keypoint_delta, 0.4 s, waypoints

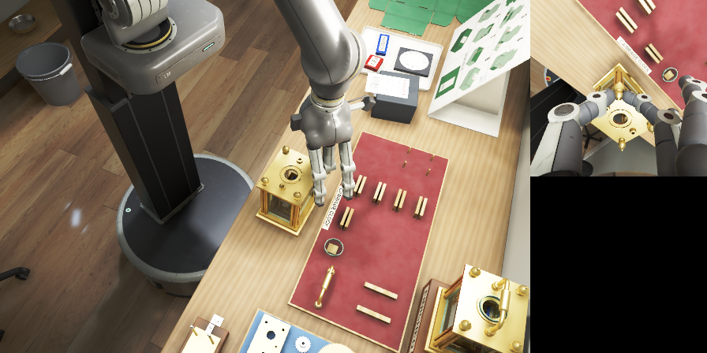R 106 718 530, 0 100 0, 28 0 -96, 9, tips 0 -17 175, 30 97 175, 0 15 177, -30 94 176. Base. Camera 885, -1 83 56, 100 1 0

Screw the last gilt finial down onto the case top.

R499500501496500507505500494t500495500i500501500m500503500r500500500 B500500500
